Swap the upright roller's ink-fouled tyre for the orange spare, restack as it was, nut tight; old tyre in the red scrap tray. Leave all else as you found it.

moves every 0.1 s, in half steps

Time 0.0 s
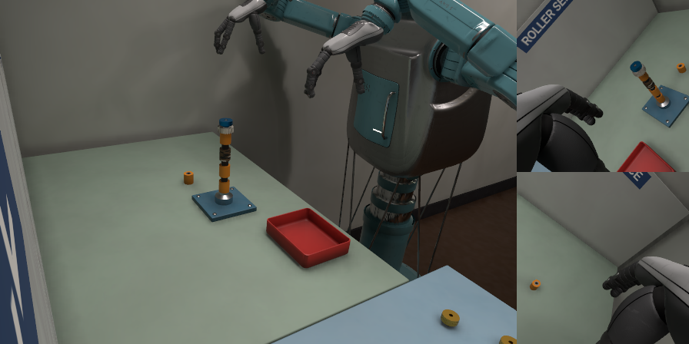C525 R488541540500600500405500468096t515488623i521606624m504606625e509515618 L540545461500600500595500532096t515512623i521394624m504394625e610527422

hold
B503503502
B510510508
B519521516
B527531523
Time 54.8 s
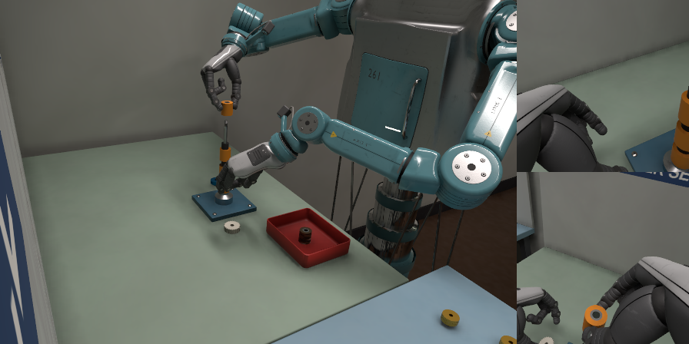C525 R483561474526587458415500448010t515530624i516565625m506544563e495539579 L490602450474587543585500552030t515484624i515422625m506457574e588566407

R497514490 L498590469
R498506498 L498578482
L499558492
L501536496
L500516498
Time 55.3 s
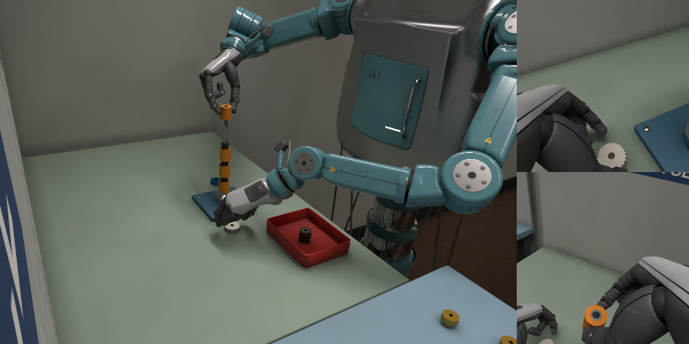C525 R482562474526587457415500448010t515530624i516565625m506544563e495541578 L490617446474587543585500552030t515484624i515422625m506457574e592570410

hold
hold
R502500502 L502508500
L502516500t500497500i500503500
R502502502 L500518500t500491500i500508500
R502504500 L500514500t500498500i500502500
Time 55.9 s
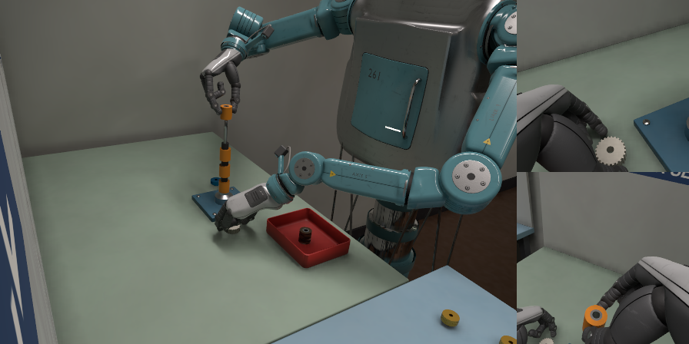C525 R483563474526587457415500448010t515530624i516565625m506544563e495541578 L490620446474587543585500552025t515481624i515426625m506457574e592571411

R500506500 L500508500t500494499i500505499m500500499e498496498
R500508500 Lt500498500i500504500m499500500e497496496
R500508500 Lt500497500
R500508500 Li500504500m500500501
Li500503500
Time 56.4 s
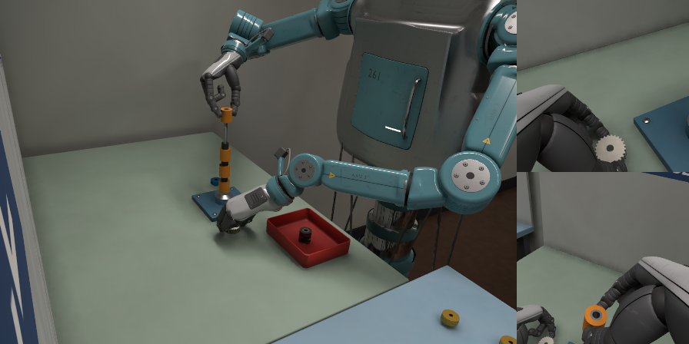C525 R483564474526587457415500448010t515530624i516565625m506544563e495541579 L490621446474587543585500552019t516478624i515430625m506457574e592571411

R500502500 Lt500493499i501507499m500500498
Lt500488497i501511497m500500497
Lm500500497
Lt500487497i501512497m500500497
R500510500 L500496498m500500497
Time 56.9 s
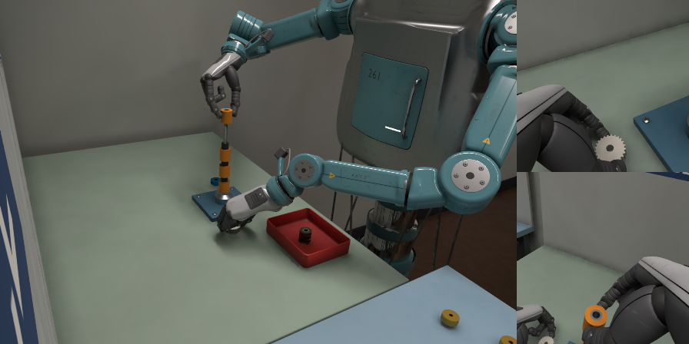C525 R483565474526587457415500448010t515530624i516565625m506544563e495541579 L490621446474587543585500552017t516476624i515431625m506457571e592571411

R500530500 L500484498m500500497
R500546500 L498460500t501489498i502511498m500500497
R500552500 L499432504t501494499i501507499m500500497
R500544500t501506499i500494499 L499408508t501495500i501505499m500500497
R500530500t501500500i500499500 L496392514m500499498e477468479
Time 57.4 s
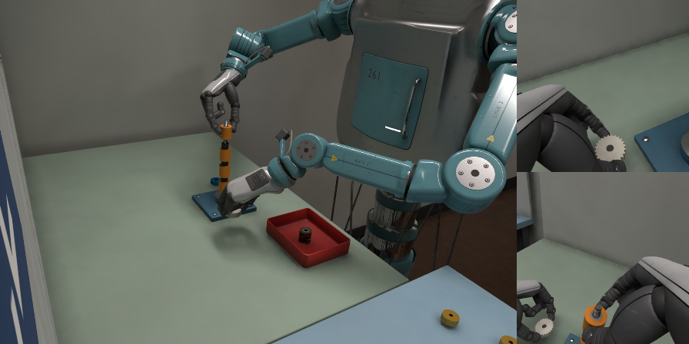C525 R483575474526587457415500448010t515530624i516565625m506544563e498546580 L490608446474587542585500552018t515477624i515431625m506457566e591568408

R500516500t500499500i500501500 L493386519t501493499i501507498e468464482
R500508500t500498500i501501500 L493386525i500506499e461464489
Rt500498500i501502500 L492388527t500494499i500505499e456464496
Rt500497500i500503500 L492388527e453460502
R492498515t500494500i500506500m500499504 L492392533e449458507
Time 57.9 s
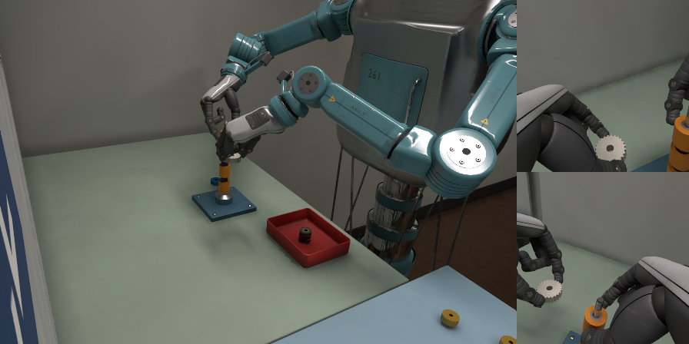C525 R483577474526587457415500448014t515527624i517568626m506544563e498547580 L489581452474587543585500552018t515477624i515431625m506456565e581558405

R477496537i499504500m500499507 L488398543
R464500558500496502500m500499507 L485422556
R458506571501490504500t500498500i499501500m500500506e514456562 L480458572
R468516560503482508500t500497500i500503500m500500504 L480492572
R483522536505474511500i500503500 L484514558
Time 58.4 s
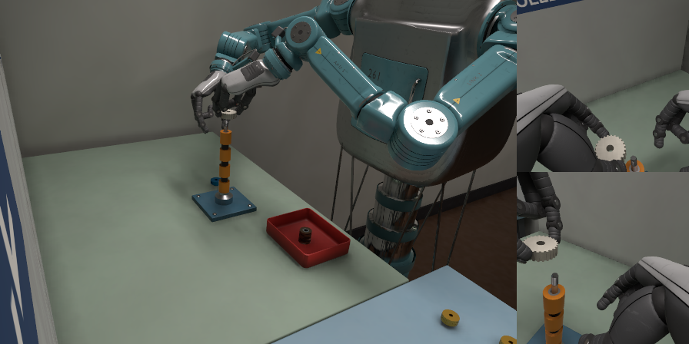C525 R475578488526588460418498442023t515521624i515573626m506543573e501539592 L485562468474587543585500552018t515477624i515431625m506456565e567551414

R496530516506468513500 L489520535
R499530508506466515500 L496516514
R501530508506464515500m500500501
R503528508506464515500 L500502500
R503530508508466515500
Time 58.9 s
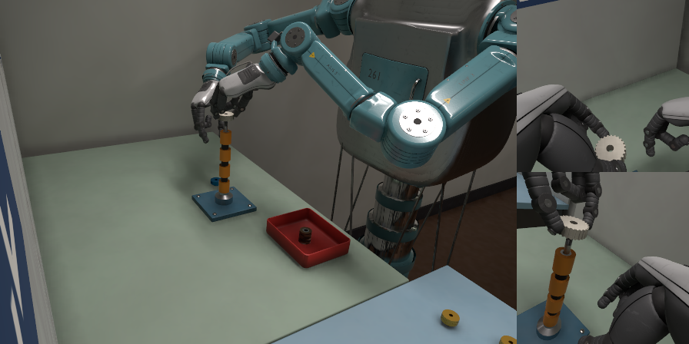C525 R475586492525593473441492420025t515519624i515575626m506543574e501538592 L483565473474587543585500552018t515477624i515431625m506456565e566553418

R501530508508466515500
R501530508506464515500
R503530510506464515500
R503530510506466515500
R503530510506466515500
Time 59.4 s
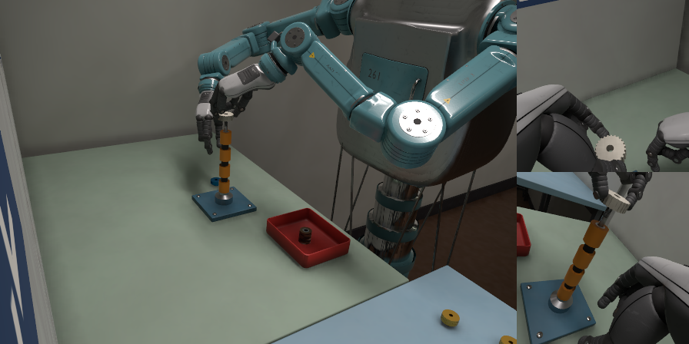C525 R475594494518597485469492405025t515519624i515575626m506543574e500540590 L483565473474587543585500552018t515477624i515431625m506456565e566553418

R503532510508466515500
R503530510508466515500
R503530510506466515500
R503530510506466515500
R503538510506466515500
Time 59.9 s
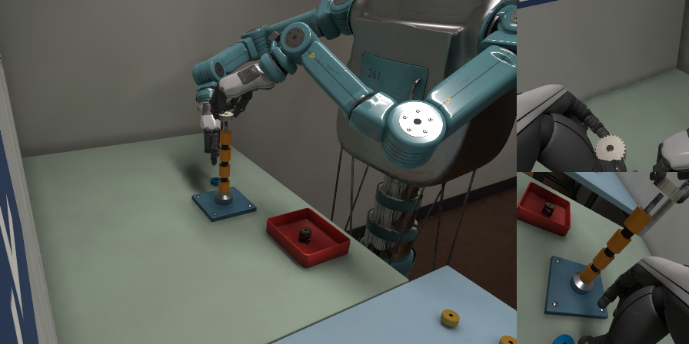C525 R475603498508600496501495400025t515519624i515575626m506543574e499543587 L483565473474587543585500552018t515477624i515431625m506456565e566553418

R503548508506466515500
R503556508505474511500
R501556504503486506500
R500542502e501510490
R500520500
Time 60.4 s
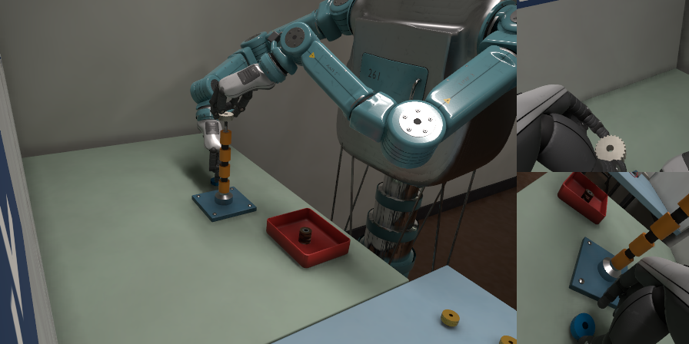C525 R475616499500600500520500402025t515519624i515575626m506543574e500547583 L483565473474587543585500552018t515477624i515431625m506456565e566553418

hold
hold
R502510502 L500502500
R501518504t500502500i500497500 L500504500
R501522504t500508500i500491500 L500506500
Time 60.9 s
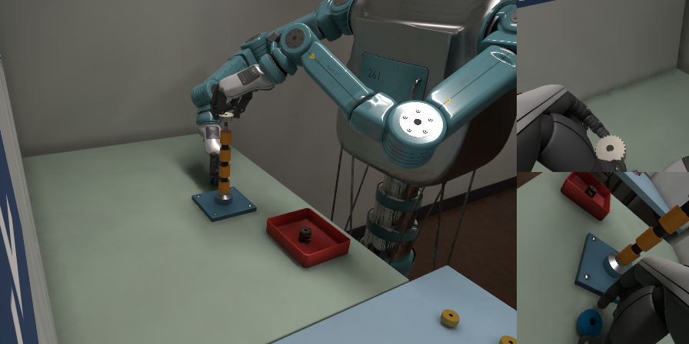C525 R476619500500600500520500402023t515520624i516573626m506543574e500548582 L483565473474587543585500552018t515477624i515431625m506456565e566553418

R500518502t500502500i500498500 L500506500
R500510500t500506499i500494499m500500499 L500508500
Rt500502500i500495500m500501500 L500510500
Rt500503500
Rt500500501i500499499
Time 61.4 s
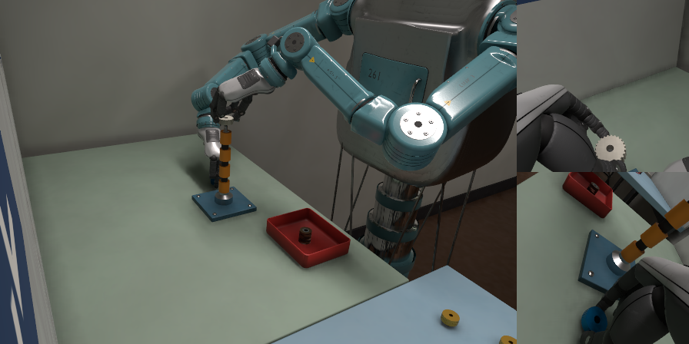C525 R476620500500600500519500402016t515525624i515567626m506544574e500549582 L483567473474587543585500552018t515477624i515431625m506456565e567554418

Rt500506499i500495498m500500498
Rt501511497i501490497m500500497
Rt501512497i501490498m500500497
Rt501512497i502488497m500500497
Rt500510498i501490498m500500497
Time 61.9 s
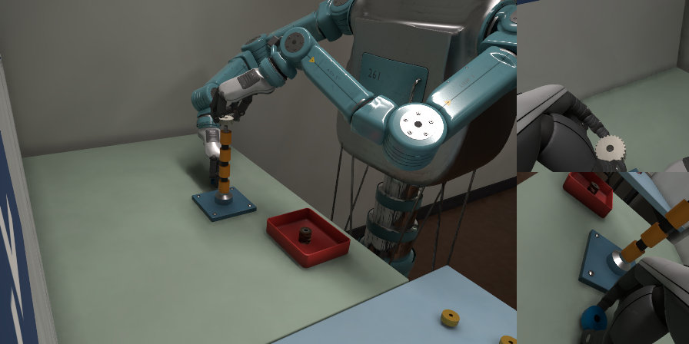C525 R476620500500600500519500402014t515527624i515566625m507544570e500549582 L483567473474587543585500552018t515477624i515431625m506456565e567554418

R500494500t500504499i501495499m500500497 L500508500
R500482500m500500497 L500520500
R500462500m500500497 L500528500t500497500i500503500
R500438498500498500500m500500497 L500524500t499500500i500499500
R501420496500490500500 L500516500t500501500
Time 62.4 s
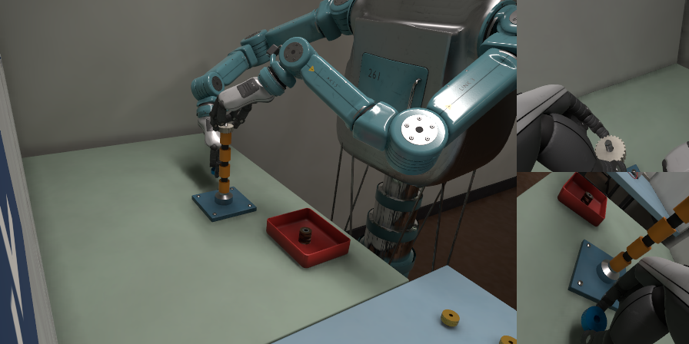C525 R476613500500600500520500402015t515526624i516566625m507544566e500546584 L483572473474587543585500552019t515477625i515430626m506456565e568556418

R503414492500478500500 Lt500502500i500498500
R504422488500470498500 Lt500502500i500498500
R504436486500466498500t501507499 Lt500503500i500497500
R504444486500466500500t501506499 L508500487t500506500i500494500m500501504e506496483
R504446486500466500500 L523498463m500500506
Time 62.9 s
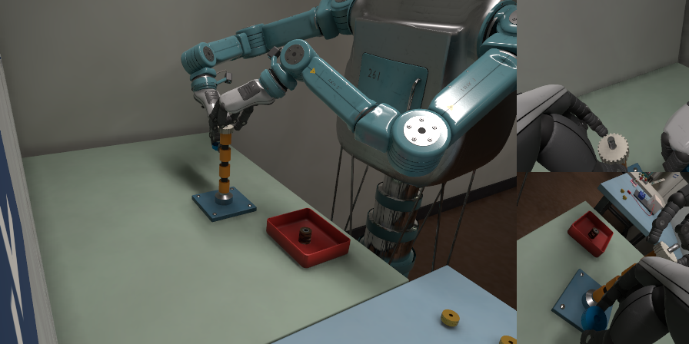C525 R477592497500600500547500412015t515526624i516566625m507544565e495541580 L484573471474587542585500552027t515482625i515424625m506456567e569556417

R504446484500466500500t500505499i500495499 L536496442m500500506
R504446484500466500500e481478463 L545496431m500500505
R504446486502466500500 L556498429
R504446488502466500500 L564496428m500500502
R504448486500464498500 L570496429
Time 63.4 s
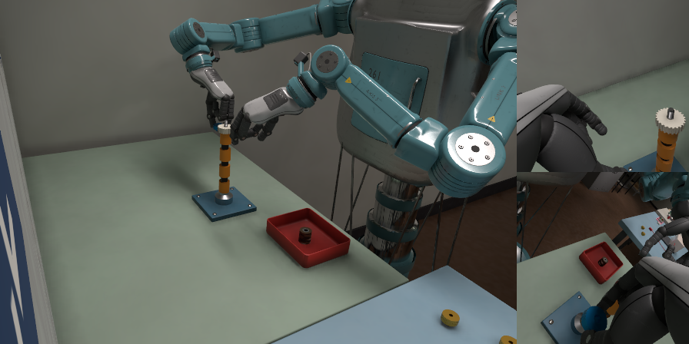C525 R478578493500600500572500431015t515526624i515567625m507544565e491536571 L498571452474587543585500552030t515485625i515423625m506456573e583557403

R504448486500464498500 L572494431m500500501e579492438
R504448486500466500500 L573496435e582486442
R504446486500466500500 L571496437e585482449
R505448478500466500500 L560494445
R509452465502468500500 L544496459
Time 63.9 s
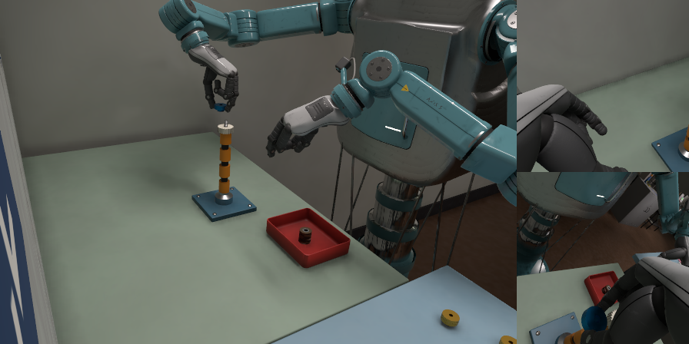C525 R479564489500600499590499457015t515526624i515567625m507544565e487530558 L516570436474587543585500552030t515485625i515423625m506457574e604554389

R513466449502476500500 L527498475
R519484434500488500500
R519504434
R515518448 L498500500
R508520469
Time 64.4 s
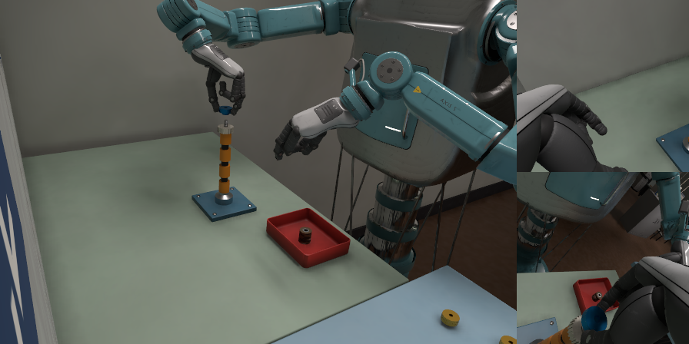C525 R483563475500600500593500464015t515526624i515567625m507544565e487528542 L518570434474587543585500552030t515485625i515422625m506457574e609553387

R504514486500500502500
hold
hold
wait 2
R500502498
hold
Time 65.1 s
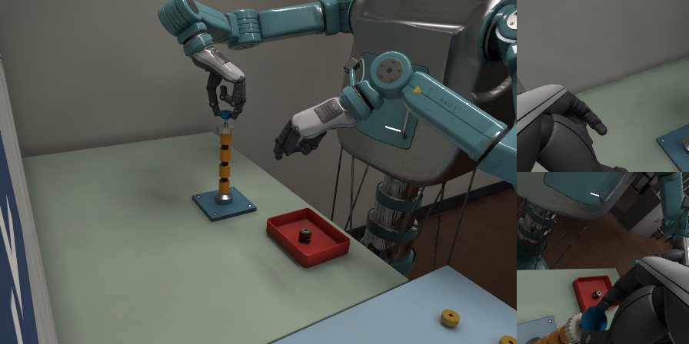C525 R483565473500600500593500464015t515526624i515567625m507544565e488528541 L518570434474587543585500552030t515485625i515423625m506457574e609553387

R500504498
R500506500
R500508500
R500508500
R500508500
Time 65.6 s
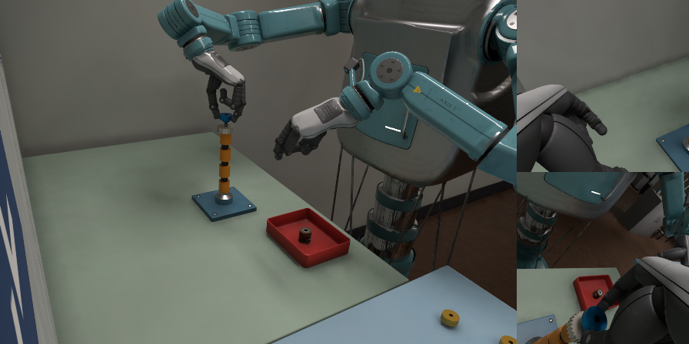C525 R483566473500600500593500464015t515526624i515567625m507544565e488529540 L518570434474587543585500552030t515485625i515422625m506457574e609553387

hold
hold
hold
R500506500
R500510500500506500500e499500508
R500508500500540500500e495506542
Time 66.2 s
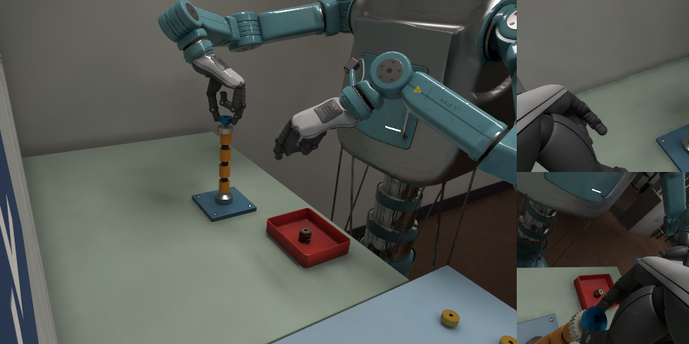C525 R483568473500600500593500463015t515526624i515566625m507544565e488530541 L518570434474587543585500552030t515485625i515423625m506457574e609553387

R500502500500576500500e494512576
R500502502500594500500t500506499
R500500500498598498500t502507499i501493499
R500500500498600498500t502508498i501492498m500501499
R500502500498598500500t502510498i501491498
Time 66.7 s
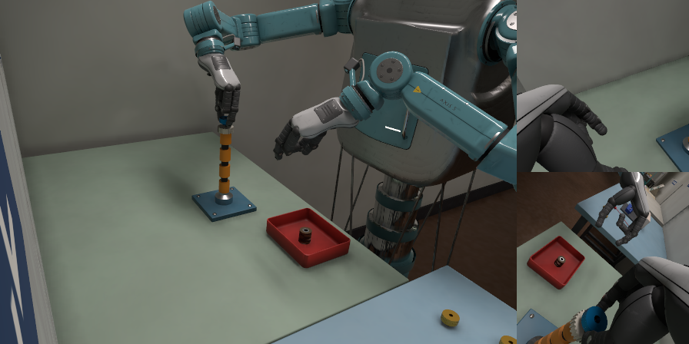C525 R483568473500600500538501408014t514526624i515566625m507544565e488532561 L518570434474587543585500552030t515485625i515423625m506457574e609553387

R502502500500598500500t503512497i502490497m500501498
R502500500500598498500t503513497i502489497
R502500498498600498500
R502502498498600500500i501489497
R502500498500600500500
